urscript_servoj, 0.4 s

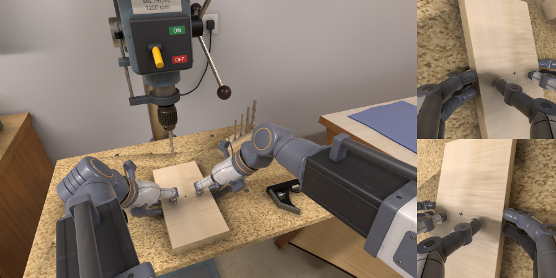R joints -11 85 95 28 -58 85, 644 49 932, 37 48 -79, 21 -88 -43, 27, tips 0 -15 144, 12 29 148, -12 29 147. L joints 11 85 91 34 -70 65, 641 155 933, 37 -47 -80, -19 -88 43, 23, tips 0 21 145, 12 -19 147, -12 -19 146. Torso joints 664. Camera 229 169 1401, 78 -25 -57, -32 -95 -2
servoj([-0.1988, 1.4801, 0.095, 0.4892, -1.0132, 1.4857]) # right
rq_move(201) # right
set_thumb([0.000, -0.015, 0.144]) # right
set_index([0.012, 0.029, 0.148]) # right
set_middle([-0.012, 0.029, 0.147]) # right
servoj([0.1959, 1.4835, 0.091, 0.6018, -1.2220, 1.1359]) # left
rq_move(209) # left
set_thumb([0.000, 0.021, 0.145]) # left
set_index([0.012, -0.019, 0.147]) # left
set_middle([-0.012, -0.019, 0.146]) # left
set_torso([0.664])

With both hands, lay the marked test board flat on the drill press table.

servoj([-0.2048, 1.4666, 0.097, 0.5033, -1.0020, 1.4763]) # right
rq_move(233) # right
set_index([0.012, 0.017, 0.145]) # right
set_middle([-0.012, 0.017, 0.145]) # right
servoj([0.1866, 1.4707, 0.093, 0.6158, -1.2150, 1.1276]) # left
rq_move(239) # left
set_thumb([0.000, 0.020, 0.145]) # left
set_index([0.012, -0.007, 0.142]) # left
set_middle([-0.012, -0.006, 0.142]) # left
